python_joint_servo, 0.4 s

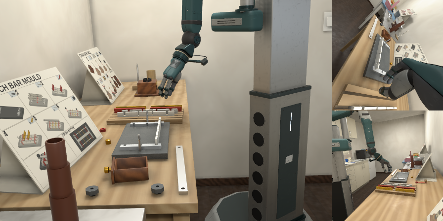R joints -93 58 117 -36 -29, 40 497 126, 29 14 -95, -44 90 0, 20, tips 15 29 125, 21 64 125, 4 65 126. Torso joints 869. Base. Camera -1066 1203 412, 82 -51 -26, -54 -84 -5
arm.servo_j([-1.619, 1.017, 2.047, -0.636, -0.515])
arm.gripper.move(0.020)
arm.move_thumb(0.015, 0.029, 0.125)
arm.move_index(0.021, 0.064, 0.125)
arm.move_middle(0.004, 0.065, 0.126)
torso.move(0.869)
base.move(0.000, 0.000, 0.000)

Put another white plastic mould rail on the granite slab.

arm.servo_j([-1.621, 1.018, 2.046, -0.634, -0.514])
arm.move_middle(0.004, 0.065, 0.125)
base.move(0.111, 0.008, 0.154)
